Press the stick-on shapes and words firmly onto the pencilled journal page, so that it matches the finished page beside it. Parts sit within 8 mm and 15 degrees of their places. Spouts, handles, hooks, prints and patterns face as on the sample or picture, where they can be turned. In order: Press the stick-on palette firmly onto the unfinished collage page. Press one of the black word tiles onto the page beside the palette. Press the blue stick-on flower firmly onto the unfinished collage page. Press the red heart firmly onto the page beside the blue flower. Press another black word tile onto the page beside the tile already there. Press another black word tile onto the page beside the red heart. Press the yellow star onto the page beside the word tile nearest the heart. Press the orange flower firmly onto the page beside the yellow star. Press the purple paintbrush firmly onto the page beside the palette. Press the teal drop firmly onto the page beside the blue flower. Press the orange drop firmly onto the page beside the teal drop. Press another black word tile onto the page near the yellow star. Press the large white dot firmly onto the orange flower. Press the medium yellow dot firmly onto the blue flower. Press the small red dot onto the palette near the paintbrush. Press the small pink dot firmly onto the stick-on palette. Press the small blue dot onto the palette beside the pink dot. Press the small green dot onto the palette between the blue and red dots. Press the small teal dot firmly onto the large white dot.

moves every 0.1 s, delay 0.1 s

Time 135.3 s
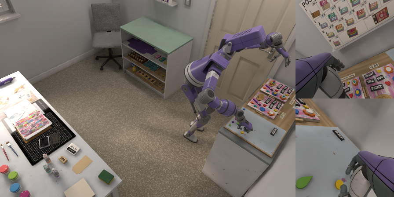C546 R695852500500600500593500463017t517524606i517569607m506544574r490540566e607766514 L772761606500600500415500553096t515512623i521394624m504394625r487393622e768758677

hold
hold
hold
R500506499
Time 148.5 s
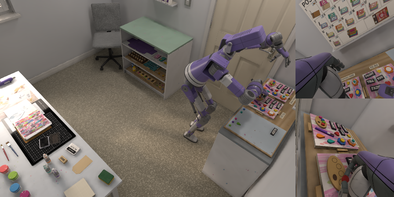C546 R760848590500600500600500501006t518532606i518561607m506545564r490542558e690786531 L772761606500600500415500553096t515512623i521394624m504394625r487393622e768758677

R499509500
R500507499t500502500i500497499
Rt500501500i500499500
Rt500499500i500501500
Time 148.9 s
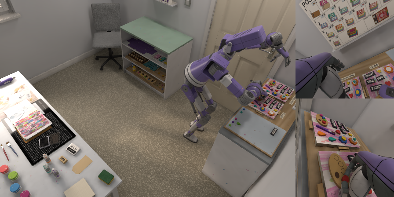C546 R760851590500600500600500501006t518532606i518561608m506545564r490542558e689788532 L772761606500600500415500553096t515512623i521394624m504394625r487393622e768758677

hold
Rt500498500i500502500
Rt500497501i500503500
Rt500497500
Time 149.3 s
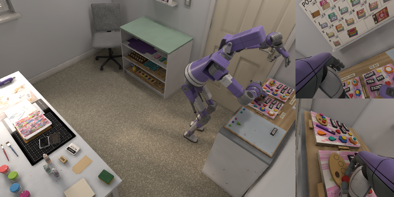C546 R760851590500600500600500501009t518530606i518563607m506545564r490542558e689788532 L772761606500600500415500553096t515512623i521394624m504394625r487393622e768758677

Rt500499499i500502500
R500499500
R500493500
R501487500m500500502r500499502
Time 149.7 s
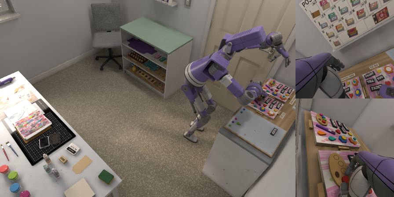C546 R760850590500600500600500501011t518529606i518565607m506545564r490542558e689787531 L772761606500600500415500553096t515512623i521394624m504394625r487393622e768758677

R505490500m500499505r500499505
R510496500i499500500m500500506r500499505
R509502501t500499501m500500506r500499505
R504506501m500500505r500499504
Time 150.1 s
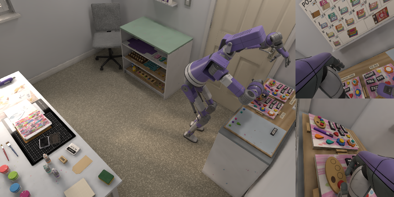C546 R763848590500600500600500501012t518528606i517565607m506544572r490541564e691786532 L772761606500600500415500553096t515512623i521394624m504394625r487393622e768758677

R501508500
R500508499e499501500
R500505500
R500505500500499500500
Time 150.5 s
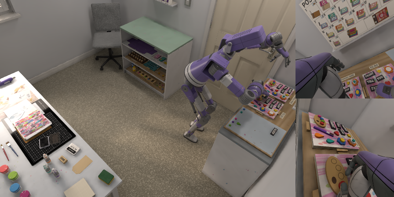C546 R763850590500600500600500501011t517528605i517566607m506544574r490540566e691787533 L771761606500600500415500553096t515512623i521394624m504394625r487393622e768758677

hold
hold
R499497498
R496489496t500499502i500501500
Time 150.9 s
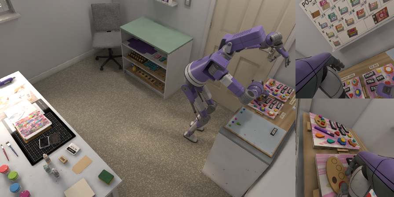C546 R763849590500600500600500502012t517528606i517566607m506544574r490540566e691786532 L772761606500600500415500553096t515512623i521394624m504394625r487393622e768758677

R485484488
R472485478e475489474
R461490470t500500499e463490468
R457495467e457492469
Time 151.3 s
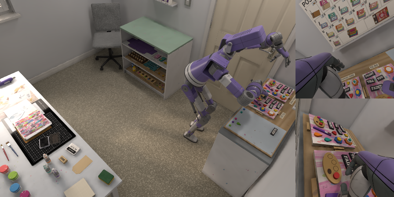C546 R753844582501600500600499502013t517528607i517566608m506544574r490540566e681783523 L772761606500600500415500553096t515512623i521394624m504394625r487393622e768758677

R456499467e453493472
R457500467e450492475
R457500467e447492479
R456501466e444489482
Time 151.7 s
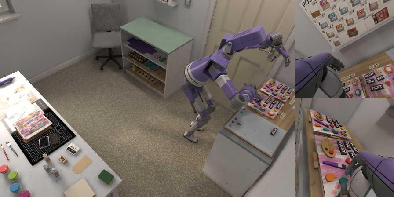C546 R735843568501600500600499502012t517528606i517566608m506544574r490540566e660780512 L772761606500600500415500553096t515512623i521394624m504394625r487393622e768758677

R455501466e440487486
R456500466e439486491
R457500467e439486497
R457501467e439483502
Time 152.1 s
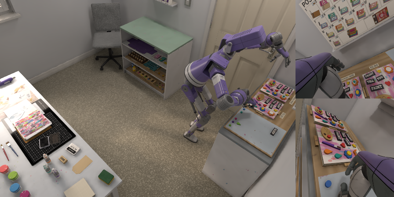C546 R716843554501600500600499502012t517528606i517566608m506544574r490540566e634774508 L772761606500600500415500553096t515512623i521394624m504394625r487393622e768758677

R456502466
R457504466
R461509470
R467515475
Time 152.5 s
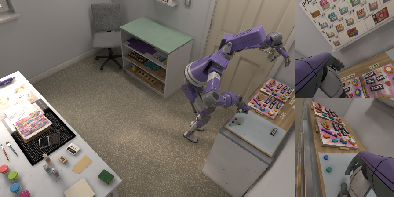C546 R698845540500600500600500502012t517528606i517566608m506544574r490540566e610767513 L772761606500600500415500553096t515512623i521394624m504394625r487393622e768758677

R480519484
R492518494
R499512499
R500504500
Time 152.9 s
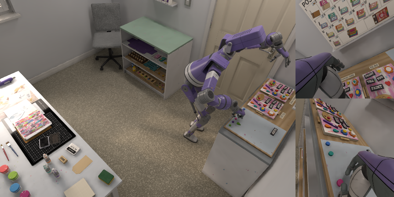C546 R693852536500600500600500502012t517528606i517566608m506544574r490540566e606767514 L772761606500600500415500553096t515512623i521394624m504394625r487393622e768758677

hold
hold
R501506500
R501512500500501500500
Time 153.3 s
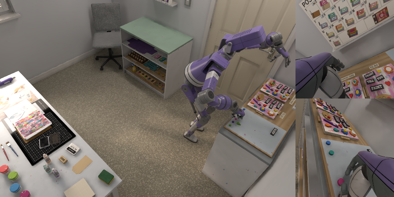C546 R693854536500600500600500502012t517528606i517566608m506544574r490540566e607768514 L772761606500600500415500553096t515512623i521394624m504394625r487393622e768758677

R500514500
R500512500
R500508500
R500505500
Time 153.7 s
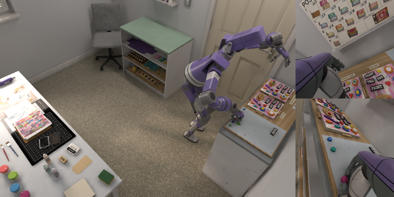C546 R693858536500600500600500501012t517528606i518566607m506544574r490540566e609769513 L772761606500600500415500553096t515512623i521394624m504394625r487393622e768758677

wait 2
Rt500502501i500498501
Rt500505501i500496501
hold
Ri500496501
